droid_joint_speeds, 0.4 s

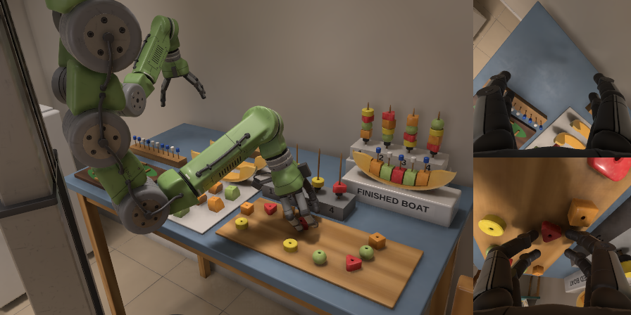R joints -7 -15 19 109 124 119 89, 457 -220 35, 31 -24 -92, 60 80 0, 41, tips 19 -28 146, 18 29 146, -18 29 146, -18 -28 146. L joints 45 -24 73 79 115 154 -128, 362 479 175, 15 14 -98, 94 -31 10, 126, tips 18 74 147, 18 -74 147, -18 -74 147, -18 74 147. Torso joints 718. Base. Camera 37 -910 583, 31 85 -43, 92 -38 -8

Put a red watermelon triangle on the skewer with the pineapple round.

[-0.01, 0.00, -0.02, -0.01, 0.02, -0.03, 0.03, 0.90, 0.000, 0.019, -0.001, 0.000, -0.021, -0.002, 0.000, -0.020, -0.002, 0.000, 0.020, -0.002, 0.00, 0.00, 0.00, 0.00, 0.00, 0.00, 0.00, 0.00, 0.000, 0.000, 0.000, 0.000, 0.000, 0.000, 0.000, 0.000, 0.000, 0.000, 0.000, 0.000, 0.000, 0.000, 0.000, 0.000]
